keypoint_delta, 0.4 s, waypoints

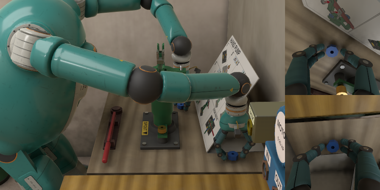R 248 735 1076, 1 100 0, -100 1 5, 40, tips 0 -29 146, 12 28 146, -12 28 146. L 119 735 1422, 0 100 1, 45 1 -89, 40, tips 0 29 146, 12 -28 147, -12 -28 146. Base. Camera 757, -2 44 90, 100 4 0

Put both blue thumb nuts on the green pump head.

R500500500489501501510501500t500505500i500495500m500496500 L500500500496499508505500491t500496500i500505500m500504500 B500500500
